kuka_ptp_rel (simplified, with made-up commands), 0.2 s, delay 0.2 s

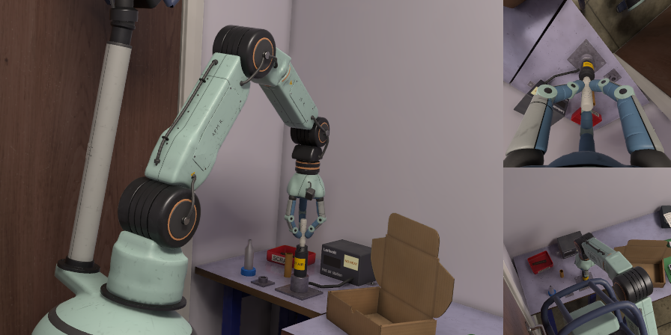R joints -21 20 99 -4 52 -96, 448 169 155, 0 0 -100, -48 88 0, 9, tips 0 -13 146, 11 6 146, -11 5 146. Torso joints 241. Base. Camera -690 -1282 633, 55 82 -17, 83 -55 6

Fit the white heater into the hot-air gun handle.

PTP_REL {A1 0.02, A2 0.16, A3 0.10, A4 -0.01, A5 -0.25, A6 0.01}
GRIP(0.0)
SET_index({index_x -0.9, index_y -0.6, index_z -1.0})
SET_middle({middle_x 1.5, middle_y -0.5, middle_z -1.0})
